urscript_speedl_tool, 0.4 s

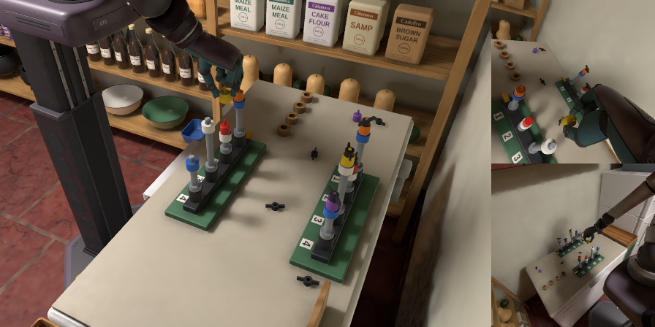R -44 461 749, 3 100 0, 100 -3 7, 9, tips 15 31 124, 15 64 125, 7 45 63, -10 43 56, -22 42 51. Base. Camera 739, 0 66 75, 100 0 0

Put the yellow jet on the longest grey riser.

speedl(in_tool([-0.008, -0.038, 0.055, -0.01, 0.00, 0.00]), a=5)
rq_move(255)
set_thumb([0.000, 0.000, 0.000])
set_index([0.000, 0.000, 0.000])
set_middle([0.000, 0.000, 0.000])
set_ring([0.000, 0.000, 0.000])
set_little([0.000, 0.000, 0.000])
set_base([0.000, 0.000, 0.000])
